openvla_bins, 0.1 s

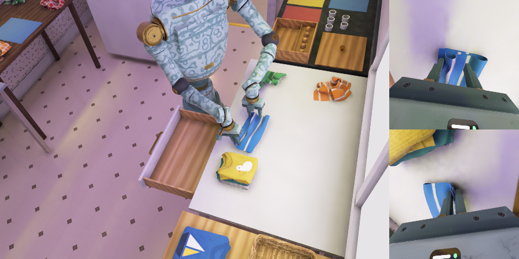R 220 67 1768, 41 66 62, -81 -4 58, 7. L 330 -80 1854, 22 65 73, 86 21 -46, 48. Base. Camera 2279, -11 -61 -79

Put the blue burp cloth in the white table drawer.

128 128 128 128 128 128 17 125 128 130 130 124 128 111 128 128 128
